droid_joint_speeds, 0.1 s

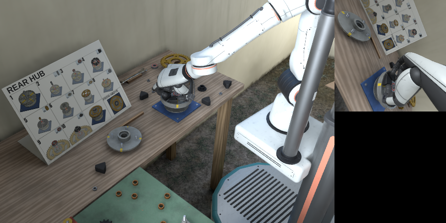R joints -59 -4 130 -72 47 52, 408 326 79, 22 -30 -93, 86 51 3, 23, tips 24 35 155, 24 98 157, 9 62 105, -14 57 94, -30 55 85. Torso joints 394. Base. Camera -482 1052 957, 61 -47 -64, -62 -78 -1

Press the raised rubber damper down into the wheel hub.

[0.00, 0.00, 0.00, 0.00, 0.00, 0.00, 0.88, 0.000, 0.000, 0.000, 0.000, 0.000, 0.000, 0.000, 0.000, 0.000, 0.000, 0.000, 0.000, 0.000, 0.000, 0.000, 0.000, 0.000, 0.000, 0.00]
